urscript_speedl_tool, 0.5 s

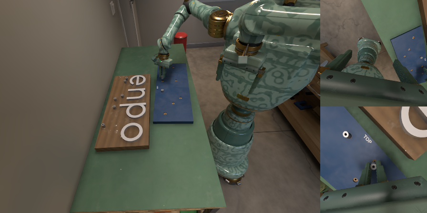R -23 630 881, -11 98 -19, -85 0 53, 14. L 243 364 444, 0 100 0, -75 0 67, 110. Base. Camera 698, -4 73 69, 100 6 0

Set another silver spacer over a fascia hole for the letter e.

speedl(in_tool([-0.004, 0.002, 0.027, 0.16, 0.00, 0.04]), a=5) # right
rq_move(255) # right
speedl(in_tool([0.000, 0.000, 0.000, 0.00, 0.00, 0.00]), a=5) # left
rq_move(0) # left
set_base([0.000, 0.000, 0.000])
